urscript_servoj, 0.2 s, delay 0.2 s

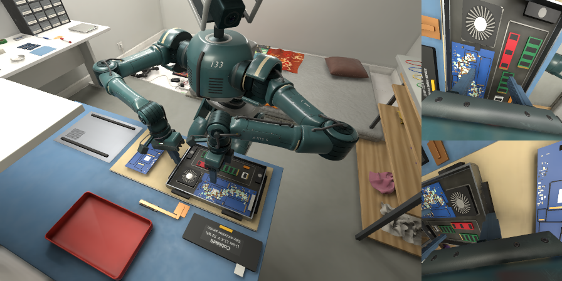R joints 90 12 -92 96 -83 70 -111, 392 86 35, -8 32 -94, 23 -92 -33, 0. L joints 92 64 -87 128 94 -94 -12, 352 241 60, -1 1 -100, -97 -24 1, 71. Torso joints 248. Base. Camera 689 463 637, -55 -41 -73, -61 80 0
servoj([1.5752, 0.2142, -1.6115, 1.6811, -1.4555, 1.2161, -1.9438]) # right
rq_move(255) # right
servoj([1.6084, 1.1187, -1.5237, 2.2302, 1.6366, -1.6372, -0.2126]) # left
rq_move(90) # left
set_torso([0.248])
set_base([0.000, 0.000, 0.0000])

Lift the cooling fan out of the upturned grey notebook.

servoj([1.5773, 0.2048, -1.6178, 1.6783, -1.4481, 1.1937, -1.9452]) # right
rq_move(254) # right
servoj([1.6010, 0.8294, -1.5393, 2.0124, 1.6122, -1.6151, -0.1430]) # left
rq_move(83) # left
set_base([0.000, 0.000, 0.0001])
